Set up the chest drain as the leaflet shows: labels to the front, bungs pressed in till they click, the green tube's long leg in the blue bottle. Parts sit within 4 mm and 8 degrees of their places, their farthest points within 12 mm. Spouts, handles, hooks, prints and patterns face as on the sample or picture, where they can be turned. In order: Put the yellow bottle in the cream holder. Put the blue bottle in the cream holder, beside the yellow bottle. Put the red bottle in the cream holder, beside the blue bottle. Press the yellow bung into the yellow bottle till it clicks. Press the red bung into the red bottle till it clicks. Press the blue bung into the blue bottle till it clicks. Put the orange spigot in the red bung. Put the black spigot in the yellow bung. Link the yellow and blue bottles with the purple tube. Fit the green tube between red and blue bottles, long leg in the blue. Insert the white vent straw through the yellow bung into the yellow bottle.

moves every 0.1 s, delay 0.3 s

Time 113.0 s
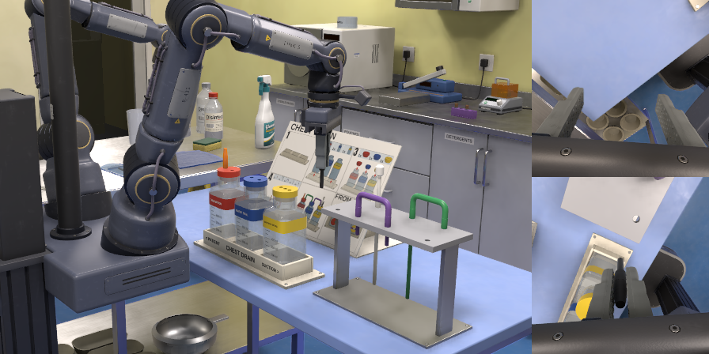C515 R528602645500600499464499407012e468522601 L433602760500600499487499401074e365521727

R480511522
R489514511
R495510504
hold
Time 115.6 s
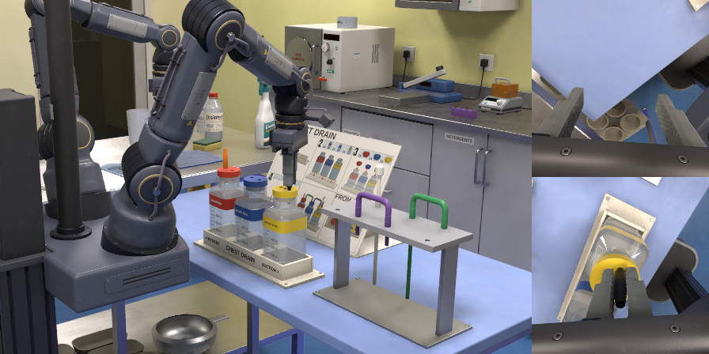C515 R514618663500600500464499407012e476524604 L433602760500600499487499401074e365521727

hold
R499500499500500500520
hold
hold
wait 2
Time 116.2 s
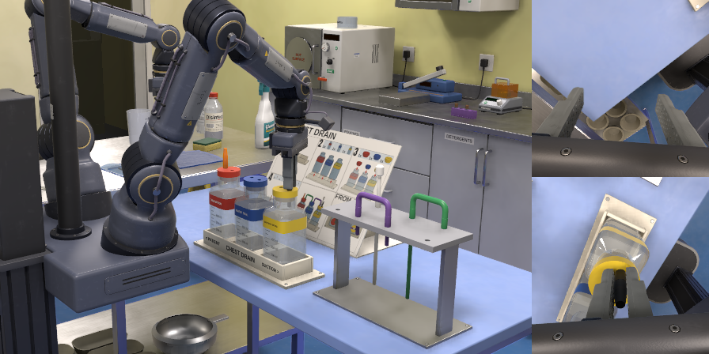C515 R514619663500600500464500407012e476524605 L433602760500600499487499401074e365521727

hold
R499492500
R499478500
R503466495500502500500
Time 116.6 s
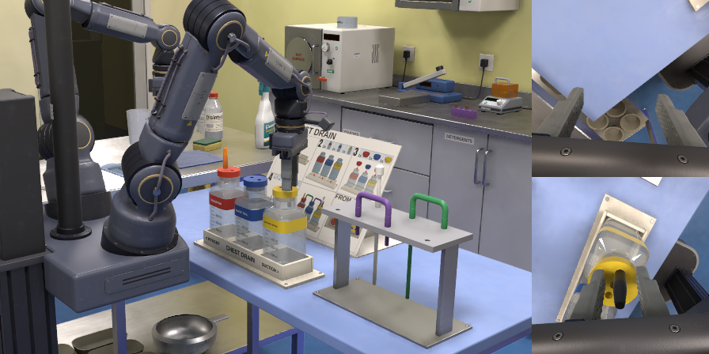C515 R514619663500600500464500407032e476524605 L433602760500600499487499401074e365521727

R510458487500505500500
R519461476500509500500
R527468466500512500500
R533477459500514500500
